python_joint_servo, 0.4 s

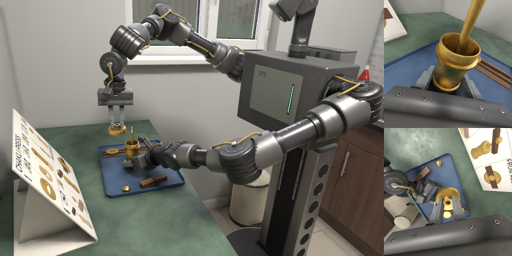R joints 120 17 -130 76 -67 35 -106, 620 -232 216, 0 0 -100, 95 -30 0, 20. L joints 66 -10 -100 65 -9 -13 -105, 550 -290 24, 32 -83 -46, -93 -36 0, 63. Torso joints 670. Camera 867 647 577, -49 -78 -38, -86 51 5
right.servo_j([2.100, 0.289, -2.267, 1.335, -1.167, 0.609, -1.843])
right.gripper.move(0.020)
left.servo_j([1.153, -0.174, -1.749, 1.128, -0.165, -0.231, -1.826])
left.gripper.move(0.063)
torso.move(0.670)

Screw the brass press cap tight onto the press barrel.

right.servo_j([2.213, 0.501, -2.320, 1.592, -1.151, 0.543, -2.632])
right.gripper.move(0.011)
left.servo_j([1.156, -0.171, -1.747, 1.137, -0.165, -0.235, -1.824])
left.gripper.move(0.053)
torso.move(0.669)
